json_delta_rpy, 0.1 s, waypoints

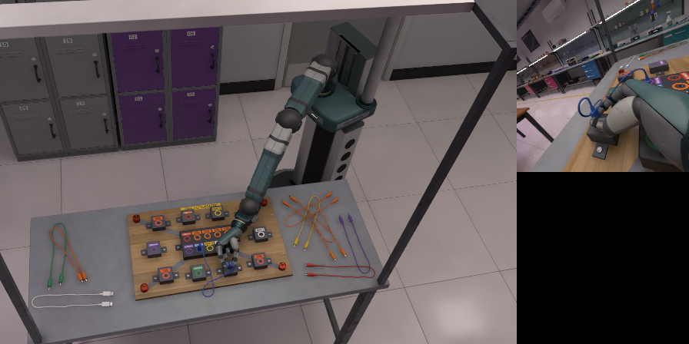R 776 446 53, 32 84 -43, 94 -34 3, 3, tips 20 35 124, 18 61 126, 6 45 63. Base. Camera 1409 1263 1846, -42 -48 -77, -83 55 10

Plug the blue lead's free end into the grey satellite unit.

{"arm": {"position": {"x": 1.3, "y": 1.0, "z": -8.8}, "rotation": {"roll": 0.0, "pitch": 0.4, "yaw": 0.0}, "grip": 0.00, "thumb": {"thumb_x": -1.1, "thumb_y": 30.5, "thumb_z": -13.8}, "index": {"index_x": 3.1, "index_y": -30.5, "index_z": -14.8}, "middle": {"middle_x": -0.1, "middle_y": 0.1, "middle_z": 0.0}}, "base": {"forward": -0.2, "left": 0.0, "turn_left": 0.1}}
